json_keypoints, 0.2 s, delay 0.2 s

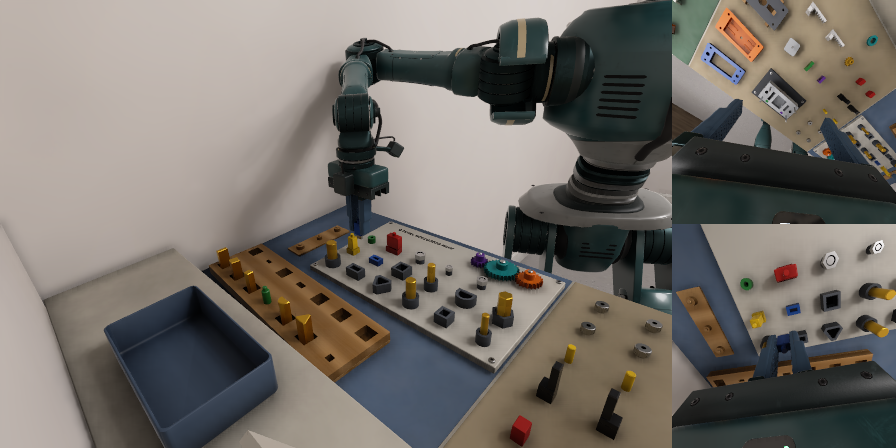R 239 -471 97, 1 0 -100, 50 87 0, 17. L 523 98 271, 0 0 -100, 0 -100 0, 110. Base. Camera 853 -295 420, -84 -31 -44, -30 95 -8
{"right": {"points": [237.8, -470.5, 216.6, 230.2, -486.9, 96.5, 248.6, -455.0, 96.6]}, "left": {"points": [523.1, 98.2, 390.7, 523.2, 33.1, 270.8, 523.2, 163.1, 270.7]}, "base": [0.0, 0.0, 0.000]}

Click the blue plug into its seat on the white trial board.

{"right": {"points": [232.4, -442.9, 179.8, 226.0, -455.3, 59.8, 240.2, -430.3, 59.9]}, "left": {"points": [523.3, 98.0, 390.6, 523.4, 33.0, 270.6, 523.4, 163.0, 270.6]}}
